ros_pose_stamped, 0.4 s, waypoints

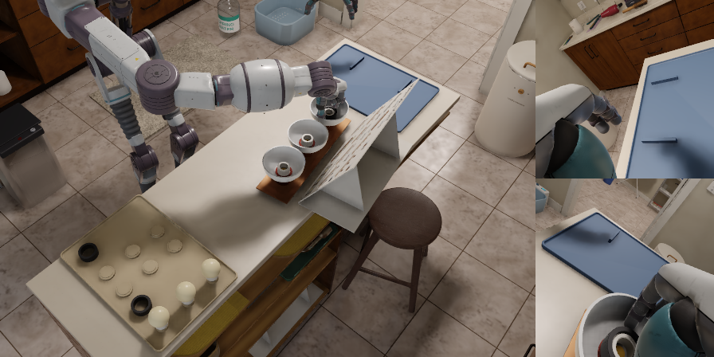R 687 354 92, 0 1 -100, -25 97 1, 35, tips 21 20 153, 21 96 155, 8 54 92. L 382 612 195, 0 0 -100, -71 -71 0, 119, tips 22 22 148, 30 -138 149, 6 -138 150. Camera 1557 -551 1267, -50 38 -78, 60 80 0
right_pose: {position: {x: 0.6871, y: 0.3540, z: 0.0923}, orientation: {x: 0.127, y: -0.992, z: -0.003, w: 0.000}}
right_gripper: {position: 0.0349}
right_thumb: {thumb_x: 0.0214, thumb_y: 0.0200, thumb_z: 0.1529}
right_index: {index_x: 0.0215, index_y: 0.0963, index_z: 0.1548}
right_middle: {middle_x: 0.0084, middle_y: 0.0543, middle_z: 0.0924}
left_pose: {position: {x: 0.3822, y: 0.6122, z: 0.1946}, orientation: {x: -0.924, y: 0.381, z: -0.001, w: 0.001}}
left_gripper: {position: 0.1190}
left_thumb: {thumb_x: 0.0218, thumb_y: 0.0220, thumb_z: 0.1475}
left_index: {index_x: 0.0304, index_y: -0.1379, index_z: 0.1487}
left_middle: {middle_x: 0.0057, middle_y: -0.1380, middle_z: 0.1497}

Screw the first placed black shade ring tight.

right_pose: {position: {x: 0.6869, y: 0.3552, z: 0.0926}, orientation: {x: 0.406, y: -0.914, z: 0.001, w: 0.002}}
right_gripper: {position: 0.0267}
right_thumb: {thumb_x: 0.0214, thumb_y: 0.0250, thumb_z: 0.1529}
right_index: {index_x: 0.0220, index_y: 0.0893, index_z: 0.1548}
right_middle: {middle_x: 0.0084, middle_y: 0.0544, middle_z: 0.0918}
left_pose: {position: {x: 0.3824, y: 0.6123, z: 0.1945}, orientation: {x: -0.924, y: 0.382, z: 0.000, w: 0.000}}
left_thumb: {thumb_x: 0.0207, thumb_y: 0.0231, thumb_z: 0.1481}
